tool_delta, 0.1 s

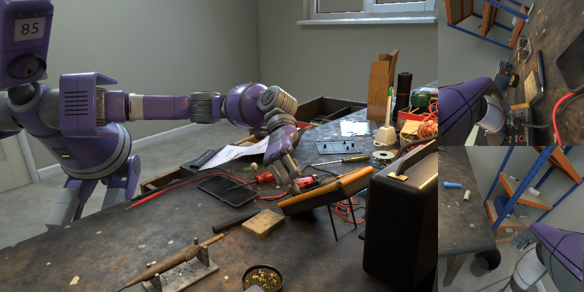R -616 316 606, 0 100 0, -16 0 -99, 96, tips 15 -12 123, 21 106 124, 4 106 125, -13 107 122. L 123 368 630, 37 79 -49, 54 24 81, 0, tips 9 -56 117, 19 -40 117, 6 -45 71, -10 -40 63. Camera 421, -3 37 93, 100 9 0

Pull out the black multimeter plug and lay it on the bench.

R500500500 L497500500500500500505t505526507i496476508m500501504r500500503
